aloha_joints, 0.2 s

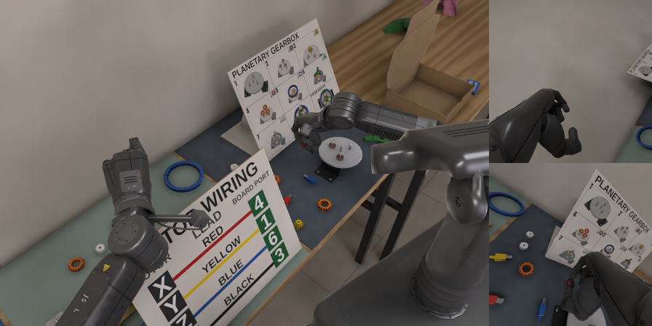R joints 62 51 -61 94 49 -67 41, 571 -285 104, 0 0 -100, 100 0 0, 8, tips 18 30 107, 18 62 108, 7 45 63, -11 43 56, -22 42 51. L joints 73 69 -63 131 20 -46 63, 519 205 345, 73 -15 -67, -62 27 -74, 19, tips 16 -23 106, 17 -71 108, 6 -43 74, -10 -40 66, -21 -39 60. Torso joints 296. Base. Camera -81 345 958, 58 -38 -72, -55 -84 0
[1.275, 1.207, -1.094, 2.281, 0.345, -0.807, 1.096, 0.20, 0.016, -0.023, 0.106, 0.017, -0.071, 0.108, 0.006, -0.043, 0.074, -0.010, -0.040, 0.066, -0.021, -0.039, 0.060, 1.087, 0.897, -1.068, 1.649, 0.848, -1.168, 0.721, 0.09, 0.018, 0.030, 0.107, 0.018, 0.062, 0.108, 0.007, 0.045, 0.063, -0.011, 0.043, 0.056, -0.022, 0.042, 0.051, 0.296, 0.000, 0.000, 0.000]

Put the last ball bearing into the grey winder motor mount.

[1.275, 1.207, -1.094, 2.281, 0.345, -0.808, 1.097, 0.20, 0.017, -0.022, 0.107, 0.017, -0.071, 0.108, 0.006, -0.043, 0.075, -0.010, -0.040, 0.066, -0.021, -0.039, 0.060, 1.066, 1.019, -1.028, 1.670, 0.940, -1.125, 0.630, 0.00, 0.018, 0.037, 0.104, 0.020, 0.053, 0.104, 0.007, 0.045, 0.063, -0.011, 0.043, 0.056, -0.021, 0.041, 0.051, 0.296, 0.000, 0.000, 0.000]
